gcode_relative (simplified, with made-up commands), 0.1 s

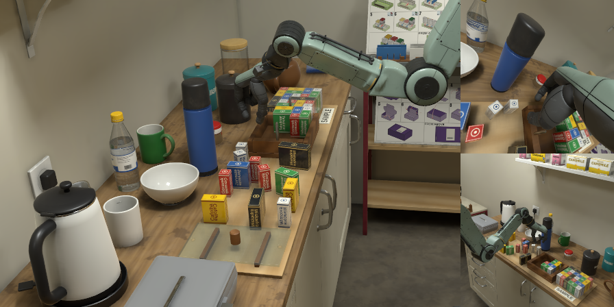R 679 -117 149, 3 -3 -100, 71 -71 4, 19, tips 20 29 148, 20 82 150, 8 52 89, -14 48 80. Camera 598 1454 776, 9 -90 -42, -99 -5 -9

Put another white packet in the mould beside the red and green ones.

G91 G1 X9.4 Y18.6 Z-5.4 A0.0 B0.0 C-3.9 S20.9
